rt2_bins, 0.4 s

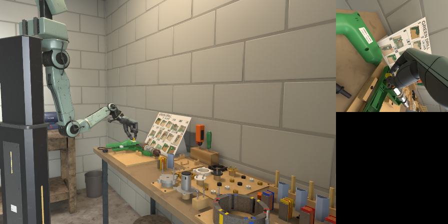R 553 -192 96, -18 -43 -88, 90 -44 4, 0, tips 20 43 148, 22 69 150, 8 54 76, -13 51 68. Base. Camera -816 -1155 431, 89 44 -9, 45 -89 1

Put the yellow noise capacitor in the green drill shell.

0 105 113 117 128 128 104 255 128 128 128 128 128 128 128 128 128 128 128 128 128 128 128
